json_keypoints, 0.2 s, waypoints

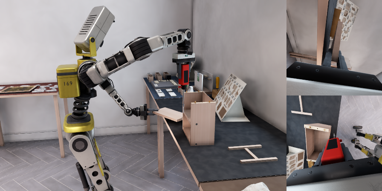R 527 -246 1188, 0 0 -100, -98 -20 -1, 42. L 512 224 841, 94 -34 0, 1 0 100, 16. Base. Camera 21 -1478 1432, 22 94 -25, 97 -23 -3
{"right": {"points": [526.8, -246.0, 1308.1, 557.7, -239.2, 1188.3, 497.2, -251.8, 1188.0]}, "left": {"points": [398.9, 264.7, 842.0, 511.9, 224.2, 859.3, 511.7, 224.2, 823.5]}, "base": [0.0, 0.0, 0.000]}

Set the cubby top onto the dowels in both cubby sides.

{"right": {"points": [526.2, -246.0, 1309.5, 552.3, -240.2, 1189.6, 501.4, -250.8, 1189.3]}, "left": {"points": [412.7, 285.1, 841.4, 518.3, 228.3, 852.4, 518.4, 228.1, 832.1]}, "base": [0.2, 0.1, 0.000]}
